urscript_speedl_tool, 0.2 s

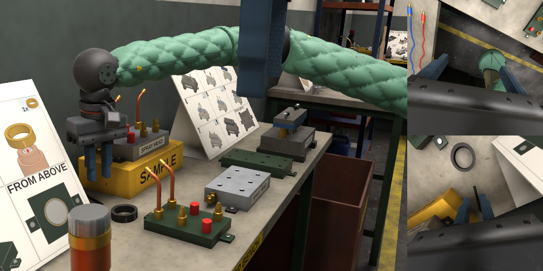R -199 332 816, 0 100 0, -70 0 -71, 23. L 55 52 381, 0 100 0, 27 0 96, 110. Camera 403, 1 28 96, 100 -4 0

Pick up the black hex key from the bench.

speedl(in_tool([-0.001, -0.001, 0.085, 0.00, 0.00, 0.00]), a=5) # right
rq_move(202) # right
speedl(in_tool([-0.002, 0.000, -0.001, 0.00, 0.00, 0.00]), a=5) # left
rq_move(0) # left
